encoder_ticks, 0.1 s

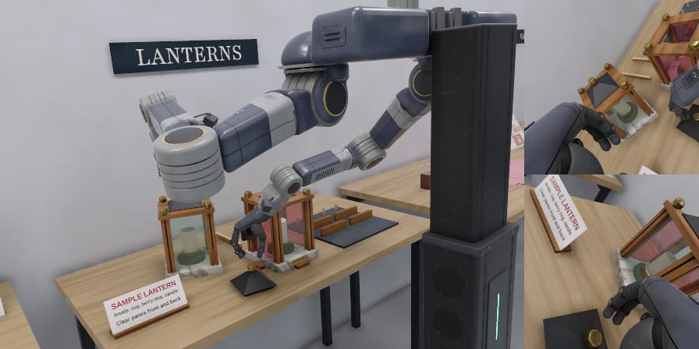R joints -3 49 -89 77 18 -60 58, 417 159 102, 0 0 -100, 82 57 0, 36, tips 15 21 124, 24 72 125, 6 72 125, -10 40 66, -21 39 60. L joints 93 78 -81 109 93 -66 -19, 416 340 327, 0 0 -100, -85 52 0, 33, tips 15 -22 124, 23 -71 125, 6 -71 125, -10 -40 66, -21 -39 60. Torso joints 694. Base. Camera -504 792 591, 78 -59 -23, -62 -78 -8
2013,2601,1039,2925,2252,1370,2710,36,15,21,124,24,72,125,6,72,125,-10,40,66,-21,39,60,3106,2939,1123,3287,3106,1292,1836,33,15,-22,124,23,-71,125,6,-71,125,-10,-40,66,-21,-39,60,694,0,0,2048

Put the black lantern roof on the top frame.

2009,2590,1037,2905,2242,1389,2712,36,15,22,125,24,73,126,5,73,125,-10,40,65,-21,39,60,3106,2939,1123,3287,3106,1292,1836,34,15,-23,124,24,-71,125,7,-71,125,-10,-40,66,-21,-39,60,694,0,0,2048
